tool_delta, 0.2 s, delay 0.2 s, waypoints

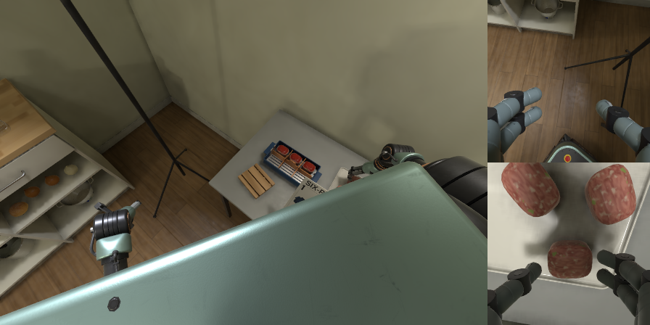R 531 809 334, -1 100 1, -92 -1 38, 61, tips 0 -39 145, 12 39 147, -12 39 147. L -429 708 149, -41 87 28, 57 0 82, 59, tips 0 39 145, 12 -37 147, -12 -38 147. Base. Camera 877, 0 89 46, 100 0 0

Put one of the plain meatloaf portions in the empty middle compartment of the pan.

R500500517500501502491t500504500i500495500m500495500 L500500500t500500500i500500500m500500500 B500500500
